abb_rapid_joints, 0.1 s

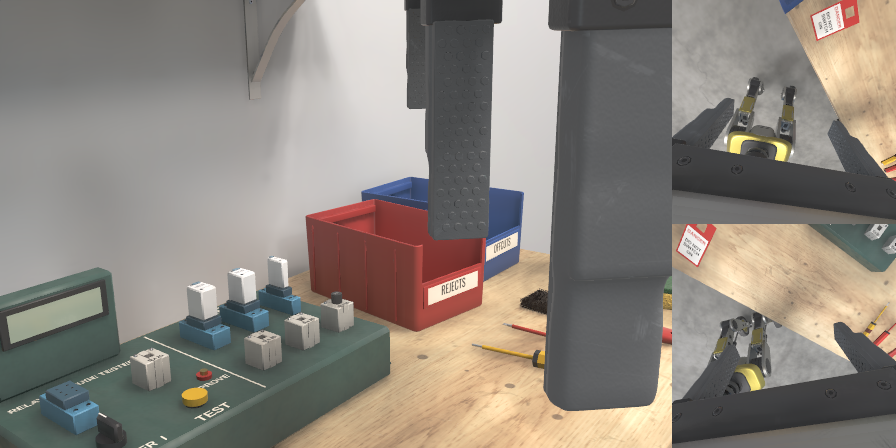R joints 10 129 19 104 -44 104 -155, 295 -354 356, 1 1 -100, -4 -100 -1, 110. L joints 138 7 -96 81 137 -98 75, 340 -29 347, 0 0 -100, 0 -100 0, 110. Torso joints 431. Camera 402 164 412, -7 -96 -26, -100 8 -3
T_ROB_R: MoveAbsJ [10.3,128.7,18.7,103.7,-43.8,104.3,-154.5], vmax, fine, tool0;
T_ROB_R: g_MoveTo 110.0;
T_ROB_L: MoveAbsJ [137.8,7.3,-96.2,81.3,136.9,-97.6,74.6], vmax, fine, tool0;
T_ROB_L: g_MoveTo 110.0;
Set_torso [431.0];

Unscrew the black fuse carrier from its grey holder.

T_ROB_R: MoveAbsJ [13.9,126.5,14.5,101.4,-46.5,104.2,-149.5], vmax, fine, tool0;
